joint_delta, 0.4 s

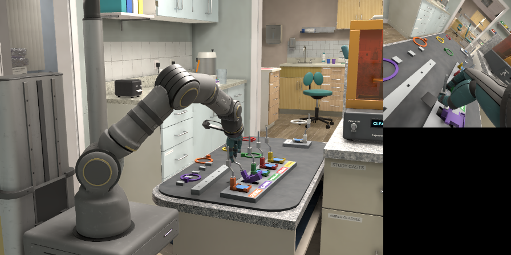R joints -28 41 53 90 -29 29 1, 213 521 99, -11 2 -99, 8 100 1, 2, tips 13 29 104, 14 50 105, 6 38 53. Torso joints 476. Base. Camera 665 -797 481, -41 89 -19, 91 41 -1

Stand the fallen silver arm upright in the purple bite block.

R563565568466560539443498t501511496i502489496m500500500 B500500500
